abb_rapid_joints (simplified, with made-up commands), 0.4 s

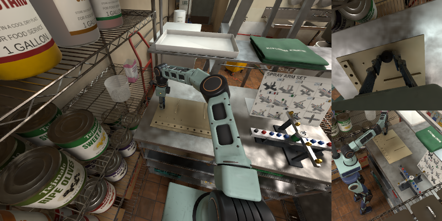R joints -5 76 61 57 -61 74 -35, 599 326 34, 0 1 -100, 100 0 0, 38. Torso joints 424. Base. Camera -4 154 678, 65 16 -75, 24 -97 0
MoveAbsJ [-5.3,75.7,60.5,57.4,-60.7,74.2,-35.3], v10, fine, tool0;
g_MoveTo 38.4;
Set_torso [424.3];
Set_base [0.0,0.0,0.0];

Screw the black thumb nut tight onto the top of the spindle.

MoveAbsJ [4.8,69.8,62.9,69.5,-60.1,73.6,-33.7], v200, fine, tool0;
g_MoveTo 0.0;
Set_base [0.0,-0.1,0.0];
